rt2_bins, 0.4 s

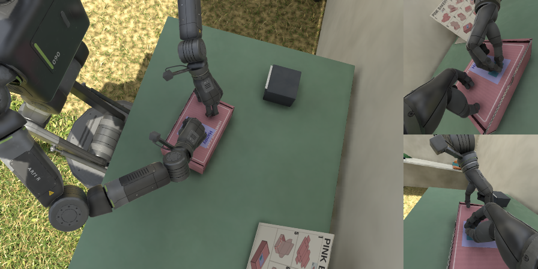R 408 -9 95, -33 40 -85, 44 86 24, 0, tips 15 43 124, 24 51 125, 6 51 124, -10 42 59, -21 41 53. L 449 81 93, 0 -1 -100, -77 63 -1, 44, tips 15 -17 124, 23 -76 125, 6 -76 125, -10 -40 66, -21 -39 59. Base. Camera 544 -383 1153, -7 32 -94, 96 29 3

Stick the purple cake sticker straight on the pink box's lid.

0 128 118 149 118 119 125 217 127 113 130 130 143 130 129 141 129 128 128 130 128 127 131 130 133 153 128 127 111 78 128 136 128 128 118 128 128 117 128 128 128 128 128 128 128 128 128 128
